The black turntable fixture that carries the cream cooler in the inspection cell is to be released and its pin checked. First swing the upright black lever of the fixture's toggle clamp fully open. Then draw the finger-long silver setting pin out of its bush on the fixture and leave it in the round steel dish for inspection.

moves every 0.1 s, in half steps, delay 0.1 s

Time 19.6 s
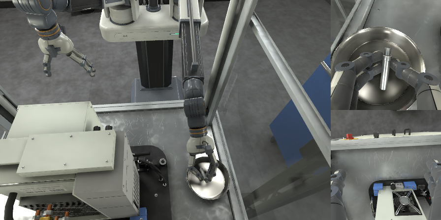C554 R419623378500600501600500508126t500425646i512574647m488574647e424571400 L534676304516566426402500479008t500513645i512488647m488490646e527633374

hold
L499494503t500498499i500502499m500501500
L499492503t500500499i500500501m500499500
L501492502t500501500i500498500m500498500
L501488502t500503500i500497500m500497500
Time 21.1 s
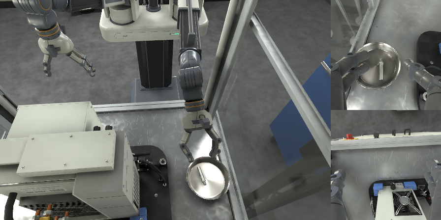C554 R419623378500600501600500508126t500425646i512574647m488574647e424571400 L528648312516566426402500479054t500536645i512465647m488465646e521610383

L492480513
L498492507
hold
hold
hold
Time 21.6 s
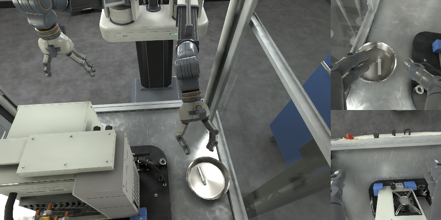C554 R419623378500600501600500508126t500425646i512574647m488574647e424571400 L526644316516566426402500479054t500536645i512465647m488465646e520606386

hold
hold
hold
hold
hold
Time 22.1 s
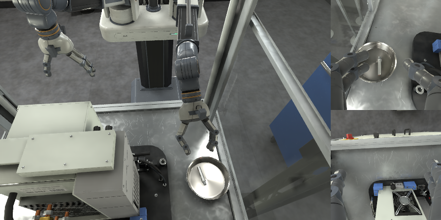C554 R419623378500600501600500508126t500425646i512574647m488574647e424571400 L526644315516566426402500479054t500536645i512465647m488465646e520606386

done
